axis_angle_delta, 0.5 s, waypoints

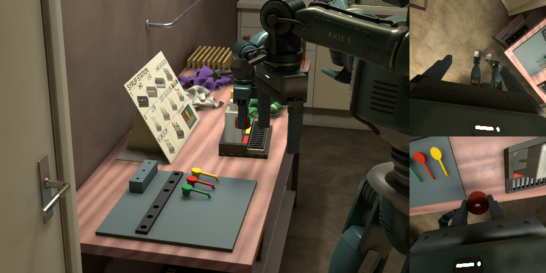R 208 -510 167, 1 0 -100, -49 -87 -1, 43. L 436 202 438, 0 0 -100, 0 -100 0, 110. Base. Camera 909 1178 884, -30 -87 -39, -95 33 0

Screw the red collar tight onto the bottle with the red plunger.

right position: -2.8 -12.2 9.0; rotation: -0.01 0.01 1.00 34.5; gripper: 3.3
base: 0.0 0.0 0.0
